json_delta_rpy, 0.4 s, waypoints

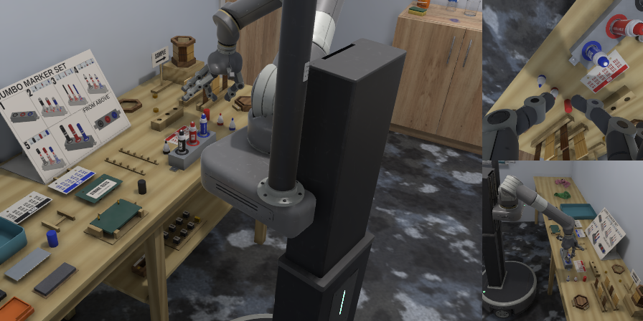R 552 -338 965, 17 -7 -98, 61 79 5, 23, tips 0 -24 176, 30 124 157, 0 23 178, -30 120 161. Camera -494 801 1717, 53 -64 -55, -75 -66 4

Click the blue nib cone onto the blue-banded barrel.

{"arm": {"position": {"x": 5.1, "y": -63.5, "z": -60.2}, "rotation": {"roll": -0.5, "pitch": 0.0, "yaw": -9.1}, "thumb": {"thumb_x": 0.0, "thumb_y": 0.2, "thumb_z": 0.0}, "index": {"index_x": 0.0, "index_y": -0.1, "index_z": 0.1}, "middle": {"middle_x": 0.0, "middle_y": -0.3, "middle_z": 0.0}, "ring": {"ring_x": 0.0, "ring_y": 5.0, "ring_z": -4.0}}}
